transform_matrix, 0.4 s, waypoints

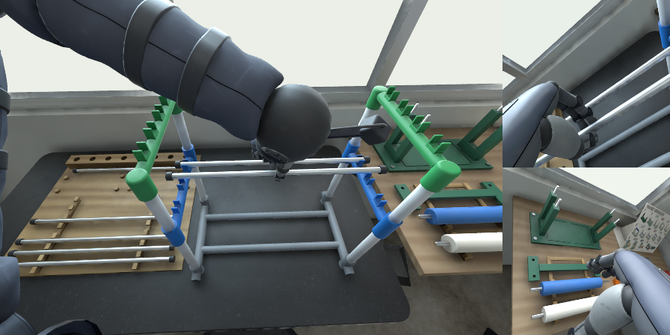R 381 -439 343, 0 0 -100, 88 -48 0, 96, tips 15 -12 123, 21 106 124, 4 106 125, -13 107 122, -28 104 102. L 403 -19 289, 0 -1 -100, -99 -13 0, 7, tips 15 -36 124, 23 -58 126, 6 -58 125, -11 -42 56, -22 -42 51. Base. Head 6 49. Camera 128 8 610, 66 6 -75, 10 -100 0
right matrix: 0.482 0.876 -0.003 0.381 0.876 -0.482 0.001 -0.439 0.000 -0.003 -1.000 0.343; gripper: 0.096; thumb: 0.015 -0.012 0.123; index: 0.021 0.106 0.124; middle: 0.004 0.106 0.125; ring: -0.013 0.107 0.122; little: -0.028 0.104 0.102
left matrix: 0.125 -0.992 0.000 0.403 -0.992 -0.125 -0.013 -0.019 0.013 0.002 -1.000 0.289; gripper: 0.007; thumb: 0.015 -0.036 0.124; index: 0.023 -0.058 0.126; middle: 0.006 -0.058 0.125; ring: -0.011 -0.042 0.056; little: -0.022 -0.042 0.051
base: 0.000 0.000 0.000
head: 0.098 0.851

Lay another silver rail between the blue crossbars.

right matrix: 0.481 0.876 -0.003 0.381 0.876 -0.481 0.002 -0.440 0.000 -0.003 -1.000 0.343
left matrix: 0.126 -0.992 -0.001 0.403 -0.992 -0.126 -0.008 -0.019 0.007 0.002 -1.000 0.285; gripper: 0.000; thumb: 0.017 -0.053 0.118; index: 0.022 -0.049 0.122; middle: 0.006 -0.049 0.121; little: -0.021 -0.041 0.051
head: 0.100 0.850
